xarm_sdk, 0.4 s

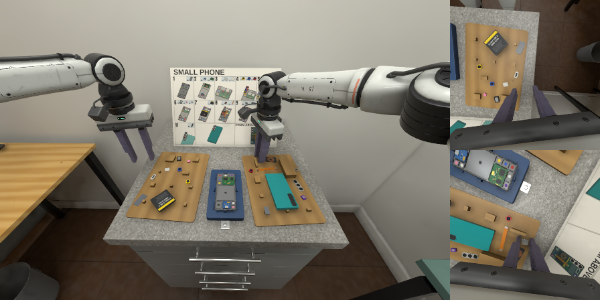R 595 -129 17, 0 -1 -100, 96 27 0, 23. L 541 266 67, 0 0 -100, -19 98 0, 42. Base. Head 0 40. Camera 155 0 419, 77 0 -64, 0 -100 0
right.set_servo_cartesian([595.4, -128.8, 17.0, 180.0, 0.3, 105.5])
right.set_gripper_position(150)
left.set_servo_cartesian([540.6, 266.2, 67.0, 179.9, -0.2, -169.0])
left.set_gripper_position(282)
base.move(0.0, 0.0, 0.0)
head.move(0.0, 40.1)

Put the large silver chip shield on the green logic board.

right.set_servo_cartesian([595.5, -128.6, 16.9, 180.0, 0.3, 105.5])
right.set_gripper_position(103)
left.set_servo_cartesian([540.8, 266.3, 67.0, 180.0, -0.2, -169.0])
head.move(0.1, 40.1)
